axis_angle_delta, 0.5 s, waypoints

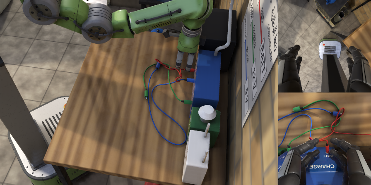R 482 -449 97, -4 4 -100, 71 70 0, 29, tips 18 -23 146, 18 23 146, -18 23 147, -18 -23 146. L 371 117 137, 0 0 -100, 0 -100 0, 126, tips 18 74 147, 18 -74 147, -18 -74 147, -18 74 147. Base. Camera -70 -1006 934, 33 51 -80, 83 -56 -1

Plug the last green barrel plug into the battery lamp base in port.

right position: 1.1 0.3 -0.8; rotation: 0.01 -0.58 0.81 0.5; gripper: 2.9; thumb: 0.0 0.0 0.0; index: 0.0 0.0 0.0; middle: 0.0 0.0 0.0; ring: 0.0 0.0 0.0
left position: 0.0 0.0 0.0
base: 0.0 0.0 0.0
